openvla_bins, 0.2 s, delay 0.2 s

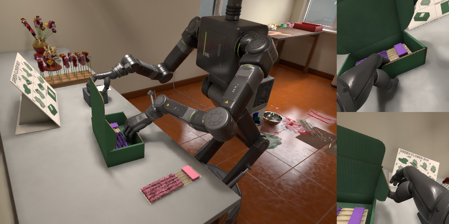R -340 -82 1114, -35 93 5, -88 -31 -35, 22, tips 16 28 124, 21 65 125, 4 65 125, -13 66 121, -27 68 109. L -174 98 1132, -30 68 67, 87 -9 48, 18, tips 15 -30 124, 21 -63 126, 4 -63 126, -12 -63 121, -28 -66 109. Base. Camera 1439, 6 -87 -50

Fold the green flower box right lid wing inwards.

133 132 122 126 126 123 82 129 123 128 128 133 128 128 134 129 128 133 128 128 133 128 128 128 128 128 128 128 48 128 128 128 128 128 128 128 128 128 128 128 128 128 129 128 128 128 128
